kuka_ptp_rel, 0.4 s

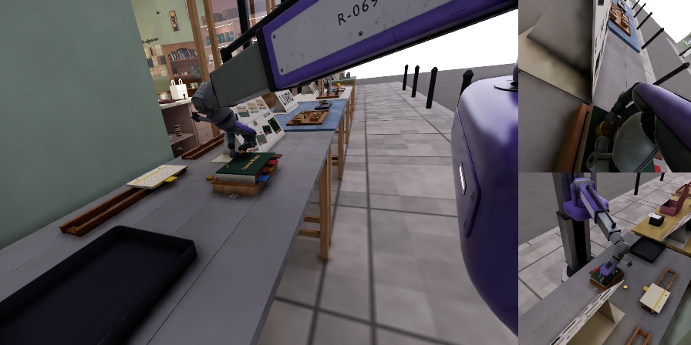R joints 13 78 158 -38 -74 89, 669 -248 862, -1 0 -100, -3 -100 0, 7, tips 18 28 103, 18 65 105, 7 36 85, -8 31 77, -18 32 69. Torso joints 700. Base. Camera 176 306 1107, 57 -73 -39, -81 -57 -12

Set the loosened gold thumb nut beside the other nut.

PTP_REL {A1 6.64, A2 -1.01, A3 -55.4, A4 18.74, A5 27.74, A6 -53.27}
GRIP(0.0)
SET_thumb({thumb_x 0.5, thumb_y 3.8, thumb_z -0.7})
SET_index({index_x 0.4, index_y -3.0, index_z -1.4})
SET_middle({middle_x 0.1, middle_y -1.8, middle_z -4.6})
SET_ring({ring_x 0.1, ring_y -0.9, ring_z -3.8})
SET_little({little_x 1.1, little_y -0.5, little_z -4.9})
